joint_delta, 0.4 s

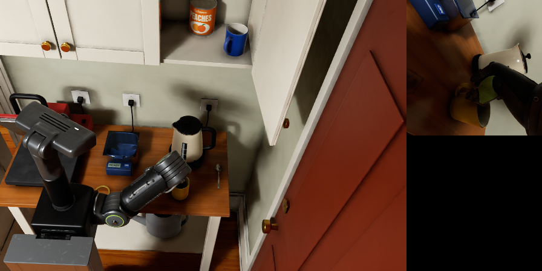R joints 169 42 -25 141 24 37 -82, 383 -299 88, 1 -34 -94, 100 2 0, 27, tips 16 28 114, 26 72 114, 7 71 114, -12 46 63, -26 44 57. Torso joints 843. Camera -543 -367 1444, 66 -5 -75, 1 -100 8

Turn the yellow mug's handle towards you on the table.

R486350577498635463601501t500500500i500500500m500500500r500500500l500500500
